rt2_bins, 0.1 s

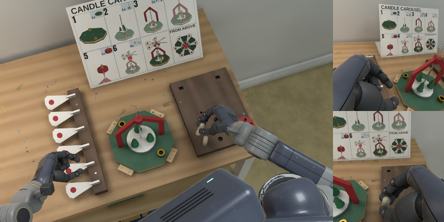R 419 -173 145, 21 56 -80, 93 -36 0, 6, tips 15 34 124, 24 54 125, 7 57 125, -10 42 56, -22 41 51. L 407 202 182, 6 -71 -70, -100 1 -9, 8, tips 15 -31 124, 16 -63 125, 6 -44 75, -10 -40 66, -21 -39 60. Base. Camera -37 88 1307, 42 -14 -90, -32 -95 -1

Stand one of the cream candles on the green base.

0 129 145 128 132 126 122 255 128 128 128 128 128 128 128 128 128 128 128 128 128 128 128 128 128 128 128 128 128 234 128 128 128 128 128 128 128 128 128 128 128 128 128 128 128 128 128 128
